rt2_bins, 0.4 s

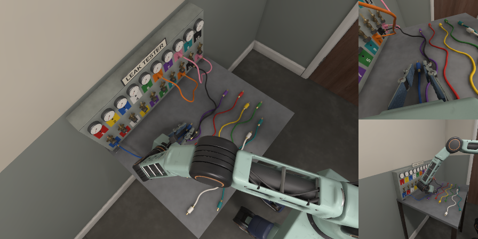R 563 28 26, 8 -83 -56, -99 -10 1, 29. Base. Camera 319 223 938, 30 -21 -93, -75 -65 -10

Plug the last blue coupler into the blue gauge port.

0 128 128 125 128 128 128 201 128 128 128
